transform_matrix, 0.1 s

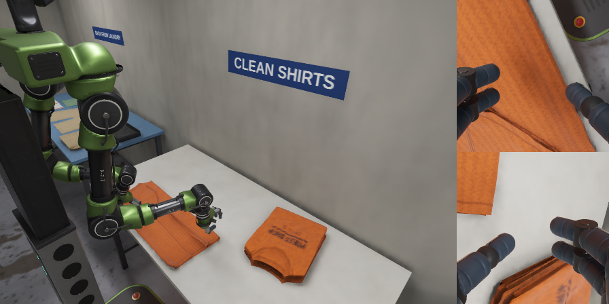R 424 -291 134, 65 15 -74, 72 17 67, 30, tips 0 -24 145, 12 23 147, -12 23 147. L 228 101 76, 16 -13 -98, -76 61 -21, 56, tips 0 37 145, 12 -36 146, -12 -36 147. Base. Camera -222 -943 1017, 65 58 -50, 66 -75 -1
right matrix: -0.227 0.725 0.651 0.424 0.974 0.170 0.151 -0.291 -0.001 0.668 -0.744 0.134; gripper: 0.030; thumb: 0.000 -0.024 0.145; index: 0.012 0.023 0.147; middle: -0.012 0.023 0.147
left matrix: -0.628 -0.761 0.161 0.228 -0.778 0.615 -0.130 0.101 0.000 -0.207 -0.978 0.076; gripper: 0.056; thumb: 0.000 0.037 0.145; index: 0.012 -0.036 0.146; middle: -0.012 -0.036 0.147
base: 0.000 0.000 0.000

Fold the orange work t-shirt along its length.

right matrix: -0.227 0.725 0.650 0.424 0.974 0.169 0.151 -0.292 0.000 0.667 -0.745 0.134; middle: -0.012 0.024 0.147
left matrix: -0.628 -0.762 0.160 0.228 -0.778 0.614 -0.130 0.100 0.001 -0.206 -0.979 0.076
base: -0.007 -0.046 0.108
